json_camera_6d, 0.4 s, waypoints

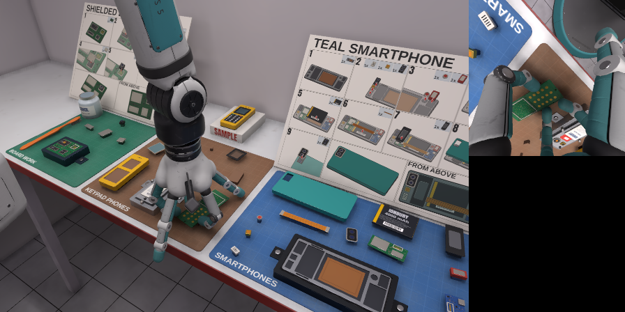R -83 114 643, 1 81 58, -75 -38 54, 41, tips 0 -31 132, 104 -34 136, 16 22 133, -16 22 132, -105 -34 136. Camera 472, -1 -81 -58
{"arm": {"position": [-0.083, 0.114, 0.643], "rotation": [-0.662, 0.443, -0.605, -0.750, -0.378, 0.543], "gripper": 0.041, "thumb": [0.000, -0.031, 0.132], "index": [0.104, -0.034, 0.136], "middle": [0.016, 0.022, 0.133], "ring": [-0.016, 0.022, 0.132], "little": [-0.105, -0.034, 0.136]}}

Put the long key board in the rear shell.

{"arm": {"position": [-0.084, 0.108, 0.640], "rotation": [-0.659, 0.444, -0.608, -0.752, -0.376, 0.541], "gripper": 0.038, "thumb": [0.000, -0.029, 0.132], "index": [0.102, -0.033, 0.137], "middle": [0.016, 0.021, 0.132], "ring": [-0.016, 0.021, 0.132], "little": [-0.107, -0.034, 0.135]}}
